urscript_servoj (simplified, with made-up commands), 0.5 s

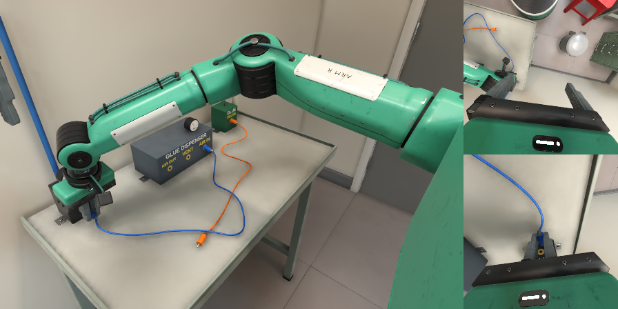R joints 97 6 -117 66 96 -63 60, 735 -3 48, 22 -1 -98, 2 100 -1, 12. L joints 128 33 -106 88 -59 97 -127, 585 172 391, 0 0 -100, 0 100 0, 110. Torso joints 554. Base. Camera 202 221 544, 46 -69 -56, -83 -56 3
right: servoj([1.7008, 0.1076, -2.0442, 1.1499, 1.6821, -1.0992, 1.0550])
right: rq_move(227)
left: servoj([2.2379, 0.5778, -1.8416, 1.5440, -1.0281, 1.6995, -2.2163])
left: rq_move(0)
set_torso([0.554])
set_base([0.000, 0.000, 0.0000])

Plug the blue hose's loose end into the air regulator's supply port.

right: servoj([1.6932, 0.0948, -2.0452, 1.1265, 1.6770, -1.1012, 1.0870])
right: rq_move(254)
set_base([0.000, 0.000, 0.0001])
